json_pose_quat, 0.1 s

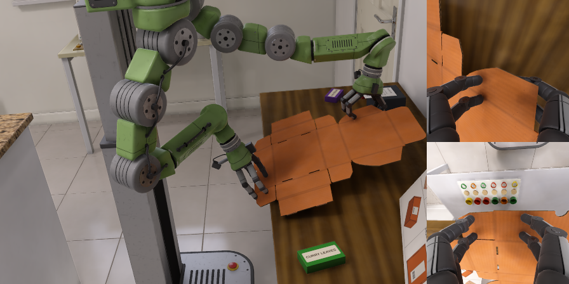R 279 -108 13, 47 -7 -88, 3 100 -7, 80, tips 18 -48 146, 18 48 147, -18 48 147, -18 -48 147. L 625 140 90, -21 -6 -98, 94 24 -22, 48, tips 19 32 131, 18 -32 131, -18 -32 131, -18 33 131. Base. Camera 295 -1319 849, -10 87 -49, 99 6 -11
{"right": {"position": [0.279, -0.108, 0.013], "rotation": [0.241, 0.007, 0.970, -0.037], "gripper": 0.080, "thumb": [0.018, -0.048, 0.146], "index": [0.018, 0.048, 0.147], "middle": [-0.018, 0.048, 0.147], "ring": [-0.018, -0.048, 0.147]}, "left": {"position": [0.625, 0.140, 0.090], "rotation": [0.067, -0.608, -0.786, 0.088], "gripper": 0.048, "thumb": [0.019, 0.032, 0.131], "index": [0.018, -0.032, 0.131], "middle": [-0.018, -0.032, 0.131], "ring": [-0.018, 0.033, 0.131]}, "base": [0.000, 0.000, 0.000]}

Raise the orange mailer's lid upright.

{"right": {"position": [0.280, -0.108, 0.020], "rotation": [0.242, 0.007, 0.970, -0.040], "gripper": 0.081, "index": [0.018, 0.049, 0.147], "middle": [-0.018, 0.049, 0.147], "ring": [-0.018, -0.049, 0.147]}, "left": {"position": [0.624, 0.140, 0.088], "rotation": [0.069, -0.608, -0.786, 0.088]}}
